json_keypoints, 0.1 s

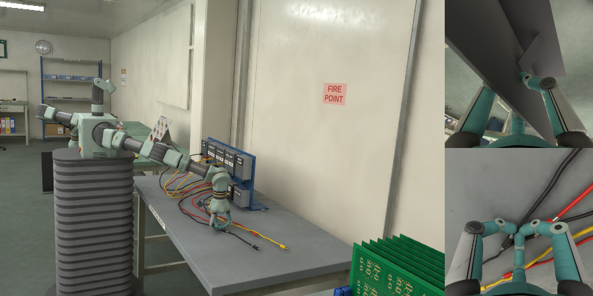R 459 -679 -1, 2 -3 -100, 87 50 0, 3, tips 0 -13 132, 7 5 131, -5 4 132. L -65 677 51, -2 25 -97, 3 -97 -25, 0, tips 0 7 147, 5 -6 146, -4 -6 145. Base. Camera -198 -2078 650, 42 89 -18, 91 -41 6
{"right": {"points": [456.6, -675.8, 118.6, 448.9, -684.7, -1.4, 468.6, -673.3, -1.3], "thumb": [0.0, -12.7, 131.7], "index": [7.3, 5.0, 131.1], "middle": [-5.1, 4.3, 131.6]}, "left": {"points": [-62.7, 646.9, 167.1, -64.4, 667.6, 48.5, -65.0, 686.9, 53.5], "thumb": [0.0, 6.8, 146.5], "index": [5.0, -6.0, 146.3], "middle": [-3.9, -6.3, 145.1]}, "base": [0.0, 0.0, 0.000]}

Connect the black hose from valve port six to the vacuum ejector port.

{"right": {"points": [456.6, -675.9, 127.4, 449.2, -683.6, 7.4, 466.5, -673.6, 7.4], "thumb": [0.0, -5.2, 127.6], "index": [-1.3, -0.6, 124.7], "middle": [3.8, -2.6, 124.2]}, "left": {"points": [-61.9, 645.0, 171.2, -62.7, 638.3, 45.3, -65.3, 713.1, 65.2], "thumb": [0.0, -30.7, 114.1], "index": [-34.7, 19.9, 97.2], "middle": [33.9, 19.7, 99.1]}, "base": [0.1, 0.0, 0.000]}
